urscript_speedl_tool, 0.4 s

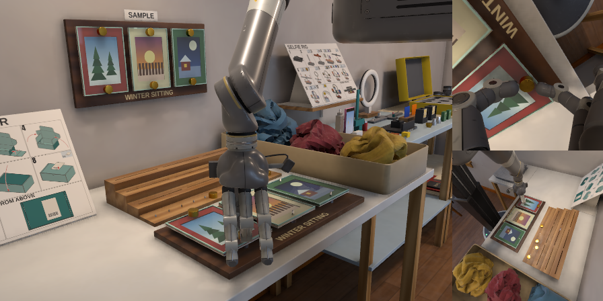R 25 355 700, 0 100 -6, 4 -6 -100, 25, tips 0 -26 157, 30 110 168, 0 23 159, -30 111 168. Camera 401, -1 25 97, 100 3 0

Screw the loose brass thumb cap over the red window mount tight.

speedl(in_tool([0.000, 0.001, -0.020, 0.00, 0.03, -0.52]), a=5)
rq_move(205)
set_thumb([0.000, -0.004, 0.002])
set_index([0.000, 0.020, -0.015])
set_middle([0.000, 0.002, 0.000])
set_ring([0.000, 0.016, -0.013])
